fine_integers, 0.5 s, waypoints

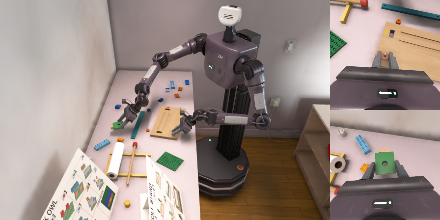R 739 -166 72, 68 -22 -71, -30 -95 0, 56. L 475 52 37, 60 -41 -68, -56 -83 0, 20. Base. Camera 1196 1118 1177, -42 -68 -60, -85 53 -1
73931,-16569,7239,27627,-4301,11483,5596,47539,5150,3742,25701,-7784,11097,2012,0,0,0

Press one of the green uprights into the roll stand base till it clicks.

73919,-16556,7286,27627,-4303,11489,4597,47503,5198,3697,25701,-7788,11101,4012,-3,8,-2
